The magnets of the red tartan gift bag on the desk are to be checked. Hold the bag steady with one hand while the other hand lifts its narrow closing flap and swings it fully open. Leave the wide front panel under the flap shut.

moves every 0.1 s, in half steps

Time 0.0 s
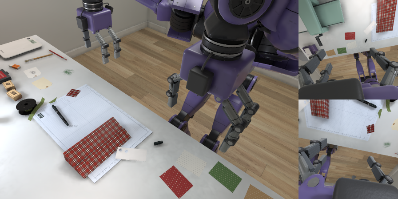C543 R456604422500600500425500567128e459557505 L528583320500600500426500567128e611537321

R500500500500500500483 L500500500500500500485
R499504487499500497500 L489508511
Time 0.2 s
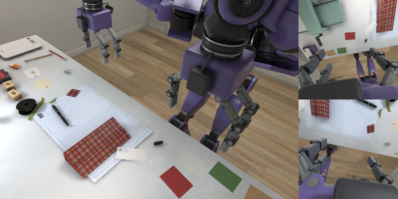C543 R456604422500600500425500567128e459557505 L528583320500600500425500567128e611537321

R496512468495500496466 L473522528503500503470
R493522449494500493500 L458538545505500504500
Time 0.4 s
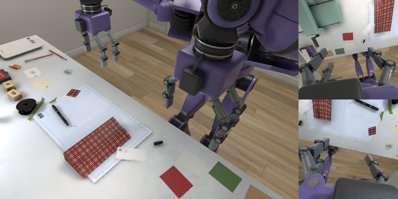C543 R456606418502600498425503567110e458559503 L524586324499600501425498567112e609537321

R493528434493498491460 L447546556505498504464
R493530428491498490477 L442552562504498506500e459504500
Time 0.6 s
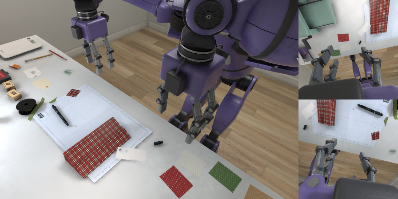C543 R455609410506600496425508566078e455562497 L518591331497600502425496566084e605538321

R493530428489498489479 L441554564506498507482e456504501
R493530428489500491500 L443554565506500507500
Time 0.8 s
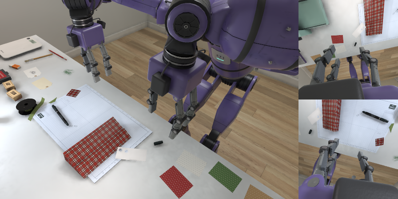C543 R454612402511599492425513565063e452566492 L512597338495600504425493566070e600539321

R492532430489500491474 L444556563506500507477
R492534430489498489500 L445560560506498507500
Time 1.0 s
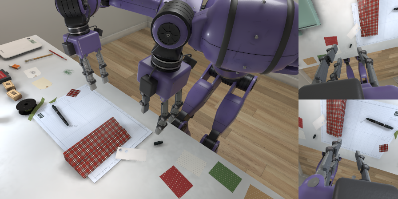C543 R453616395515598488426519564046e450569486 L506604344493600506425491565055e594541321

R492536430491498490475 L443560559505498509478e451518504
R492538430490500492500 L446562558505498509500e450518505
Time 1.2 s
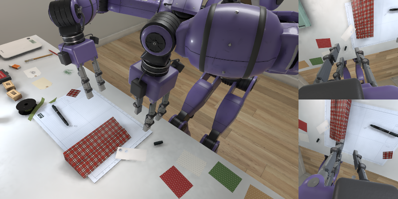C543 R453620387519597486426523563030e448573480 L500610351490599508425488565040e588543321

R493538432489500491500 L448566557506498507500e448526505
R493540434489500491500 L450570553508500508500e448532505
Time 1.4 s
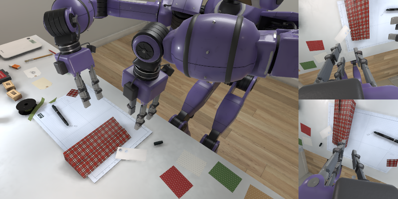C543 R452624379522596482427529562027e447577475 L494618357488599510425485564039e582545322

R493544434489500491500 L453574550506500507500e450536505
R493548439489498491500e497530460 L458578543506498507500e453540504
